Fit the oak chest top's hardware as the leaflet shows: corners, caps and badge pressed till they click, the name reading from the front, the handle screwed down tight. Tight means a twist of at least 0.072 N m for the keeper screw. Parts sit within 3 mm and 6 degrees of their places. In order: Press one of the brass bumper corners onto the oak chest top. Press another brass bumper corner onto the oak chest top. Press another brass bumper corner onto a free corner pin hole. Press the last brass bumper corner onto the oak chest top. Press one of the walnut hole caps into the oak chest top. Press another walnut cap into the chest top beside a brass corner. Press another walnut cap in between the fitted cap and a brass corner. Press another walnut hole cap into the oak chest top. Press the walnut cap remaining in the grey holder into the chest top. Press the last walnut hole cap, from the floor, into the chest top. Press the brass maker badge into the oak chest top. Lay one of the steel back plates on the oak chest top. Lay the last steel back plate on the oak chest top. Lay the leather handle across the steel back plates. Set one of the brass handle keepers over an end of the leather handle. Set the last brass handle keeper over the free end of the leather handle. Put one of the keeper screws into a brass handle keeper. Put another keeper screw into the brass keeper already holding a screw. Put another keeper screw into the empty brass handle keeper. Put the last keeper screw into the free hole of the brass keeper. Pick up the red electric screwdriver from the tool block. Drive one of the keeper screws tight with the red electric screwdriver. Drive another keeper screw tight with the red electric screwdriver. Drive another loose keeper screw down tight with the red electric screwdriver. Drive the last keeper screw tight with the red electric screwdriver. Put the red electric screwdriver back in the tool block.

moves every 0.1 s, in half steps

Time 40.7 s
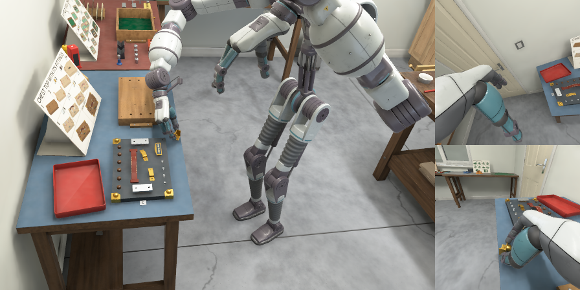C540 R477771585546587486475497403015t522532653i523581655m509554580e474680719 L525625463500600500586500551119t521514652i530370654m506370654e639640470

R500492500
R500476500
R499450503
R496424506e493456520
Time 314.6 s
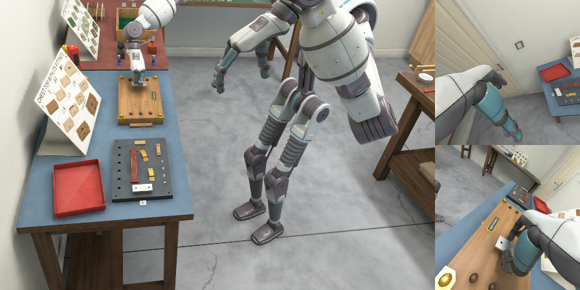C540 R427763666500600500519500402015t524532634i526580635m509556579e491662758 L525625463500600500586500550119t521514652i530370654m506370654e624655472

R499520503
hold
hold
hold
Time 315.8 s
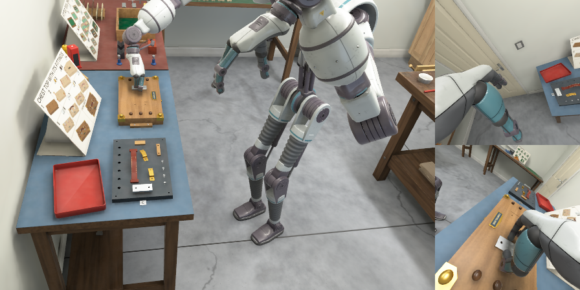C540 R427768666501600502519502402015t524532634i526580635m509556579e490664756 L525625463500600500586500550119t521514652i530370654m506370654e624655472

Rt500512494
hold
hold
R498500501
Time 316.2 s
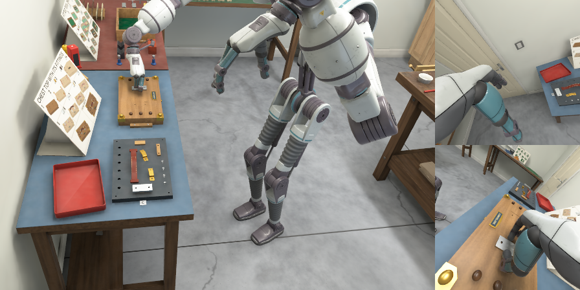C540 R427768666501600502519502402015t524532634i526580636m509556579e490664756 L525625463500600500586500550119t521514652i530370654m506370654e624655472

R496500502
hold
R499498498
hold
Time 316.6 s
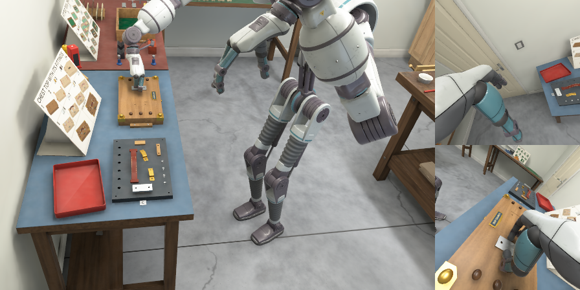C540 R426768666501600502519502402015t524533634i526580636m509556579e490664756 L525625463500600500586500550119t521514652i530370654m506370654e624655472

R502498499
hold
R501500502
R499500503
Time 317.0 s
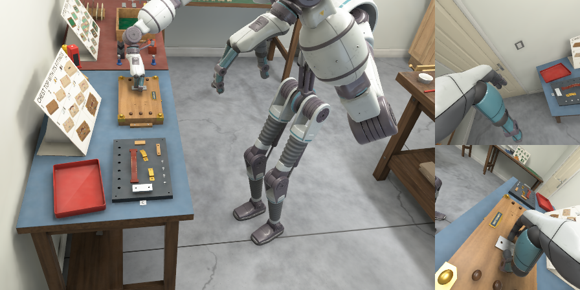C540 R426768666501600502519502402015t524533634i526581636m509556579e490664756 L525625463500600500586500550119t521514652i530370654m506370654e624655472

hold
hold
R500500500500498500500
hold
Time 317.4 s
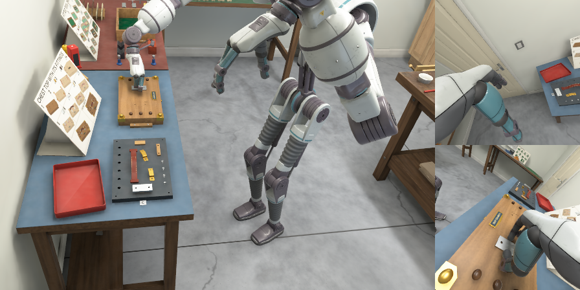C540 R426768666501600502519502402015t524533634i526581636m509556579e490664756 L525625463500600500586500550119t521514652i530370654m506370654e624655472

hold
R502500499
R504500498
hold
R503500501500498500500
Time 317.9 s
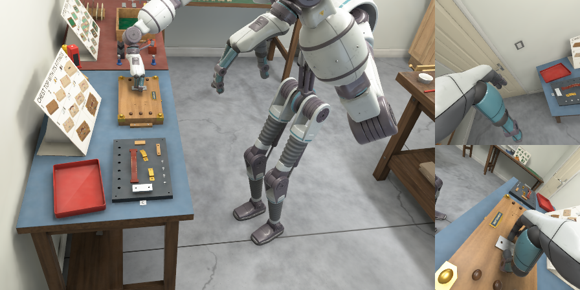C540 R427768666501600502520502402015t524533634i526581636m509556579e490664756 L525625463500600500586500550119t521514652i530370654m506370654e624655472

R501498502
R499500503
R498500501
R497498499500500500500
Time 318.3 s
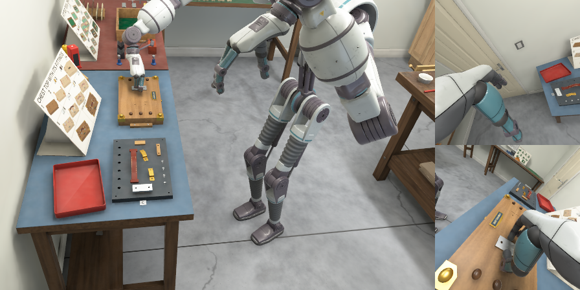C540 R426768666501600502521502402015t524533634i526581636m509556579e490664756 L525625463500600500586500550119t521514652i530370654m506370654e624655472

R499498498
R501500497500498500500
hold
R502500499500500500500
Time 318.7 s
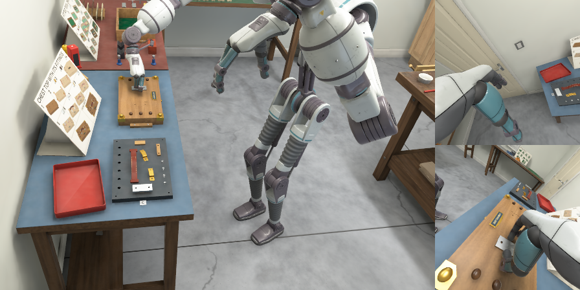C540 R426768666501600502521502402015t525533634i526581636m509556579e490665756 L525625463500600500586500550119t521514652i530370654m506370654e624655472

hold
hold
hold
Rt499506498i501494498
Rt500499500i500499500
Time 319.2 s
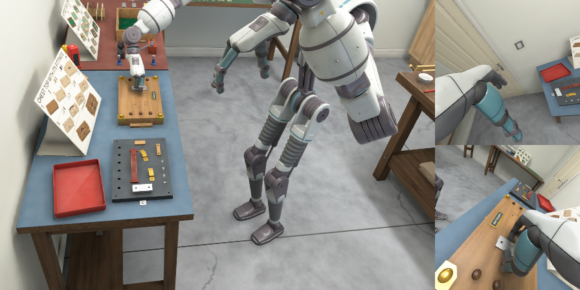C540 R426768666501600502521502402015t524533634i526581636m509556579e490665756 L525625463500600500586500550119t521514652i530370654m506370654e624655472

R500498500i500501500
hold
Rt500499500i500502500
Rt500498500i500502500
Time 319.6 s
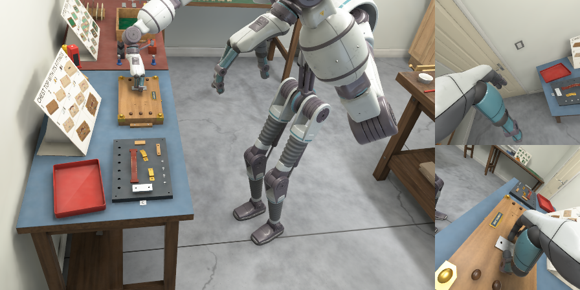C540 R427768666501600502521502402017t524531634i526582636m509556579e490664756 L525625463500600500586500550119t521514652i530370654m506370654e624655472

Rt500496500i499506500m500499503
Rt500498499m500500507
Rt500500499i500503499m500500507
Rm500500508
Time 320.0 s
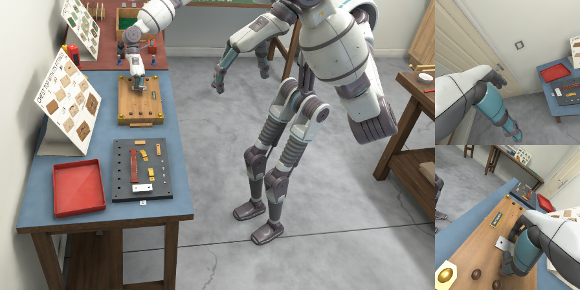C540 R426768666501600502521502402021t524529633i525587635m509555586e490664756 L525625463500600500586500550119t521514652i530370654m506370654e624655472

Rm500500507
Rm500499506
R500492500t500498500i499503500
R500476500
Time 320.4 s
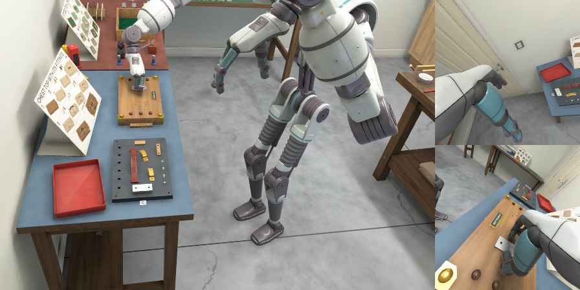C540 R427767666501600502521502402021t524529633i525587635m509554592e490664756 L525625463500600500586500550119t521514652i530370654m506370654e624655472

R502468484
R508472451t500499500e486494488
R513484417e477504471
R514494399e471514458
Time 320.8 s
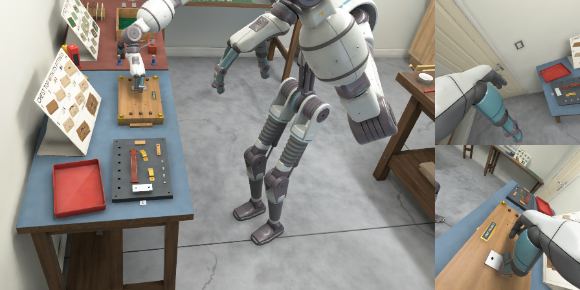C540 R429762654501600502521502402024t524528633i525589635m509554593e488663754 L525625464500600500586500550119t521514652i530370654m506370654e624655472

R515496390500502500500e468520450
R518502388e469522446
R519502390e467522442
R514494388496500502500e468520440
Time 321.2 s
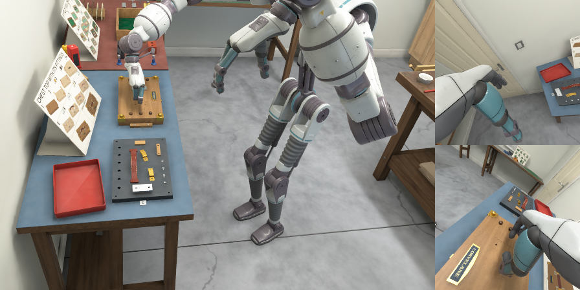C540 R432762631501600502520502402024t524527633i525589635m509554593e481668742 L525625463500600500586500550119t521514652i530370654m506370654e624655472

R519502390e469522435
R519502390e471520432
R516498389e472518427
R516500389e472518423
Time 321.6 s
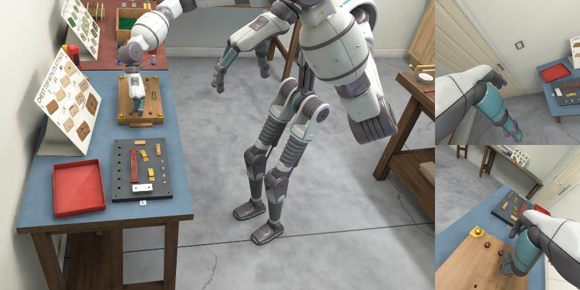C540 R435762607501600501520501402024t524527633i525589635m509554593e474672727 L525625463500600500586500550119t521514652i530370654m506370654e624655472

R519504390e473518420
R518500388e477516419
R516498389e480514415
R518498388499502503500e483512414
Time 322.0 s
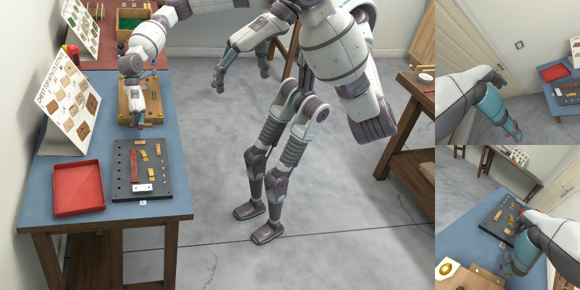C540 R439762586502600501520501402024t524527633i525589635m509554593e469676709 L525625463500600500586500550119t521514652i530370654m506370654e624655472

R519500390e487512412
R519500390e490512409
R517502391498500501500e493510405
R516502389e497510404
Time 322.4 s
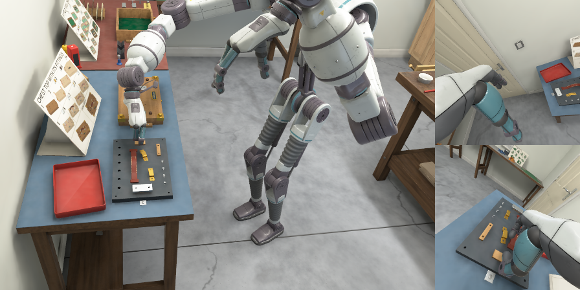C540 R443763560501600501519501402024t524527633i525589635m509554593e467678689 L525625463500600500586500550119t521514652i530370654m506370654e624655472

R516500389e500508402
R519502390e506508400
R516500389e511506398
R516498389e517504395
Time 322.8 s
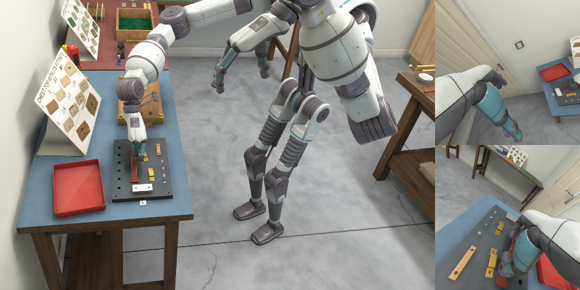C540 R446763536502600501519501402024t524527633i525589635m509554593e468680666 L525625463500600500586500550119t521514652i530370654m506370654e624655472

R519500390e521506396
R519502390497502503500e527504393
R516504394e534504395
R515506401e539504397
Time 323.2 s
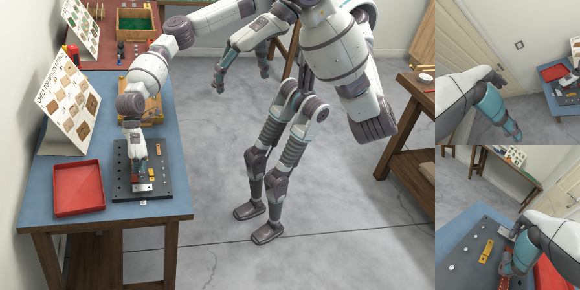C540 R449763516501600500519500402024t524527633i525589635m509554593e474681643 L525625463500600500586500550119t521514652i530370654m506370654e624655472

R513514423e539508412
R509520449e529510440
R501516476
R500512494
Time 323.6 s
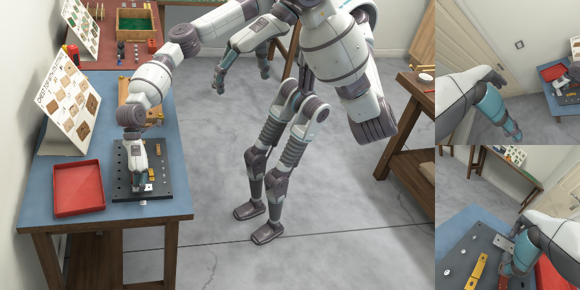C540 R452767503501600500519500402024t524527633i525590635m509554593e481682629 L525625463500600500586500550119t521514652i530370654m506370654e624655472

hold
hold
hold
hold
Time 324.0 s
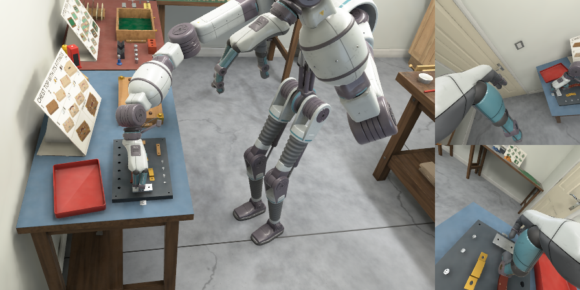C540 R451767503500600500519500402024t524527633i525590635m509554593e481683629 L525625463500600500586500550119t521514652i530370654m506370654e624655472

R506506493
R511512489
R514518488
R511516489
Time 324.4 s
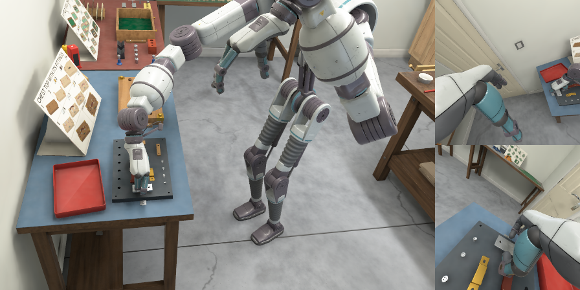C540 R453770501500600500519500402024t524527633i525590635m509554593e483684627 L525625463500600500586500550119t521514652i530370654m506370654e624655472

R508514492
R503514497
hold
R500504500
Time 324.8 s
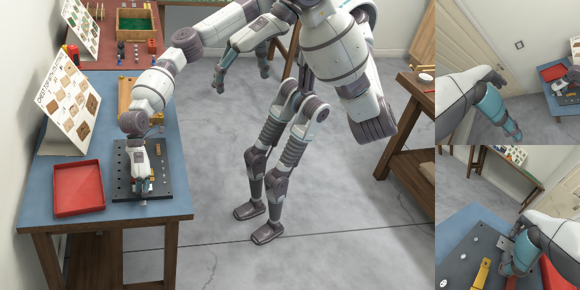C540 R454772500500600500519500402024t524527633i525590635m509554593e484685625 L525625463500600500586500550119t521514652i530370654m506370654e624655472

hold
Rt500502500i500498500
Rt500505500i501495500
hold
Ri501495500
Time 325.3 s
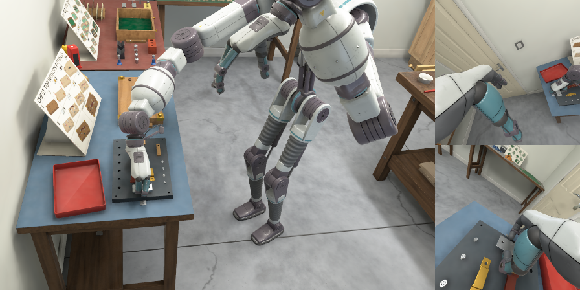C540 R454772500500600500519500402017t524532633i526585635m509554593e485685625 L525625463500600500586500550119t521514652i530370654m506370654e624655472

Ri500495500
Rt500498500i500495500
Rt500496500i500495500
R500500500502498499500t500500499i500499499
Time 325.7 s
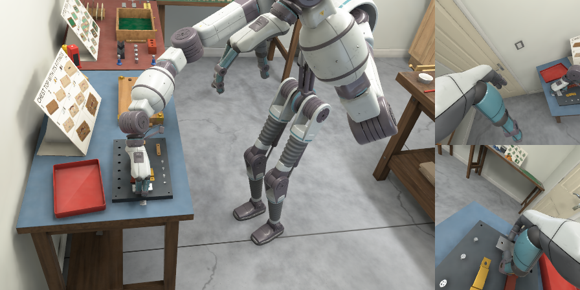C540 R454772500500600500519500402017t524530633i526579635m509554593e484685625 L525625463500600500586500550119t521514652i530370654m506370654e624655472

R500498500t500503499i500499499m500500498
R500486500500500500500t500505499i500498499m500500497
R500470500t500504499m500500496
R498444501t500504499i501495498m500500496
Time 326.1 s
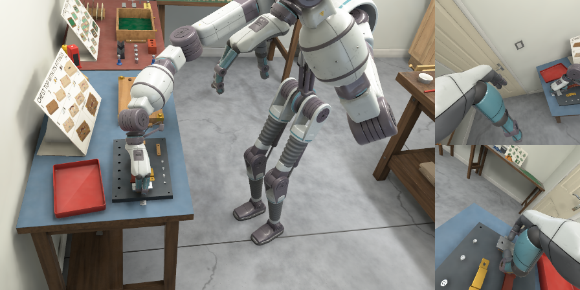C540 R454768500500600500519500402014t524533633i526581636m509554589e483684626 L525625463500600500586500550119t521514652i530370654m506370654e624655472

R499426507t500505499i501493498m500500496e468458527
R495430539t500505498i501492497m500500497
R488452574t500506498m500500497
R483480600
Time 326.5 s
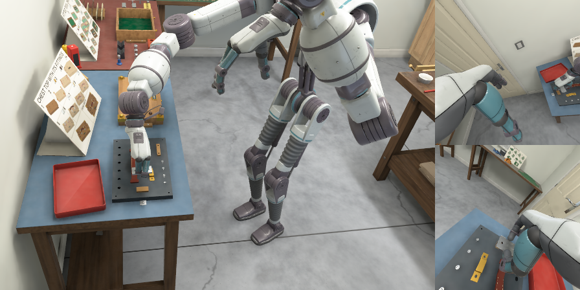C540 R453756508499600500519500402014t524533634i526581636m509554586e475677638 L525625463500600500586500550119t521514652i530370654m506370654e624655472

R480492608t500508497i501491496m500501498e462494611
R480500612e468492611
R481500610t501509496i502490496m500501498e476494608
R484502611e482498607
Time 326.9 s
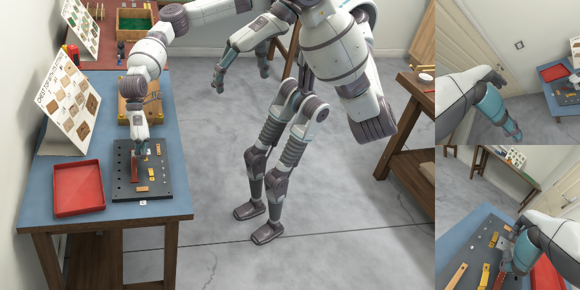C540 R449755531499600500519500402015t524533634i526580636m509555583e467675662 L525625463500600500586500550119t521514652i530370654m506370654e624655472

R484502611t501510495i502489495m500500498e488496605
R482502612e493494603
R480502612t500511495i502488495m500500498e497496601
R480502612e500496600
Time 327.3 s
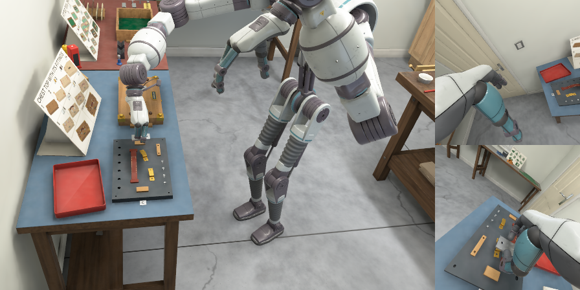C540 R445755557500600499519500402015t525533634i526580636m509555581e465674684 L525625463500600500586500550119t521514652i530370654m506370654e624655472

R482502612e506492597
R481500610t501512495i502488494m500500498e512490595
R482500612e515490593
R484506613e517490593
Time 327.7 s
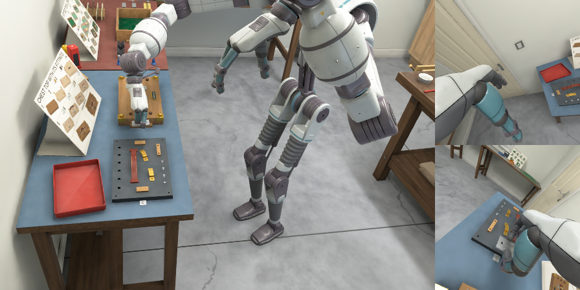C540 R441755581500600500519500402015t524533634i526580636m509555579e467672705 L525625463500600500586500550119t521514652i530370654m506370654e624655472

R481502610e520488589
R480500608e523486586
R481500610e526484582
R482502612e529484579
